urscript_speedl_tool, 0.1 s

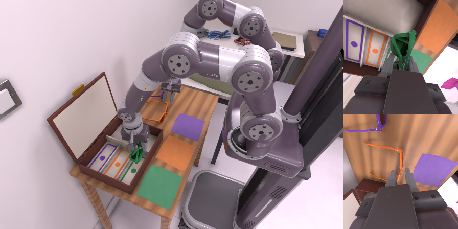R 17 710 822, -12 99 -6, 99 12 0, 26. L -95 696 508, 9 99 5, 98 -8 -17, 37. Base. Camera 813, 4 70 71, 100 -5 0

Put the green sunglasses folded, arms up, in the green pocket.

speedl(in_tool([0.007, -0.001, 0.047, -0.24, 0.16, 0.49]), a=5) # right
rq_move(179) # right
speedl(in_tool([-0.126, -0.046, 0.057, 0.19, -0.18, 0.50]), a=5) # left
rq_move(159) # left
set_base([0.000, 0.000, 0.00])
